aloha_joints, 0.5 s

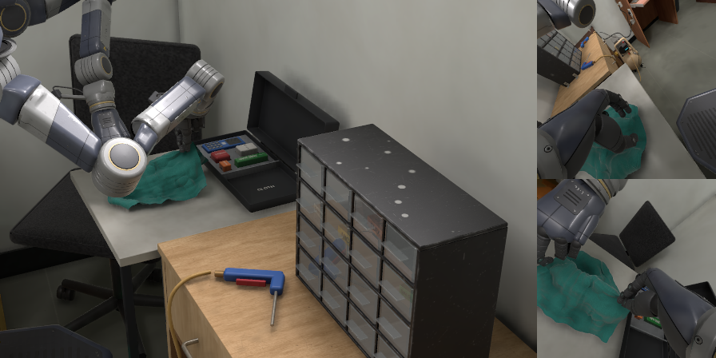R joints 22 60 -67 77 86 -81 -55, 472 3 87, 0 0 -100, -19 98 0, 0, tips 13 48 123, 24 47 125, 6 62 124, -10 43 56, -22 42 51. L joints 32 91 -125 124 45 -28 38, 288 8 42, 0 0 -100, -22 98 0, 40, tips 15 -19 124, 24 -75 125, 6 -74 125, -10 -40 66, -21 -39 59. Torso joints 552. Base. Camera 314 -1838 996, 17 86 -48, 98 -19 0
[0.559, 1.589, -2.178, 2.162, 0.777, -0.491, 0.667, 0.42, 0.015, -0.019, 0.124, 0.024, -0.075, 0.125, 0.006, -0.074, 0.125, -0.010, -0.040, 0.066, -0.021, -0.039, 0.059, 0.381, 1.054, -1.164, 1.342, 1.494, -1.418, -0.966, 0.00, 0.013, 0.048, 0.123, 0.024, 0.047, 0.125, 0.006, 0.062, 0.124, -0.010, 0.043, 0.056, -0.022, 0.042, 0.051, 0.552, 0.000, 0.000, 0.000]

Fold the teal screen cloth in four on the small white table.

[0.458, 1.663, -2.385, 2.008, 0.889, -0.173, 0.442, 0.42, 0.015, -0.019, 0.124, 0.024, -0.075, 0.125, 0.006, -0.074, 0.125, -0.010, -0.040, 0.066, -0.021, -0.039, 0.059, 0.381, 1.054, -1.165, 1.343, 1.493, -1.418, -0.965, 0.00, 0.016, 0.054, 0.122, 0.022, 0.043, 0.123, 0.006, 0.060, 0.124, -0.010, 0.043, 0.056, -0.021, 0.041, 0.052, 0.552, 0.000, 0.000, 0.000]
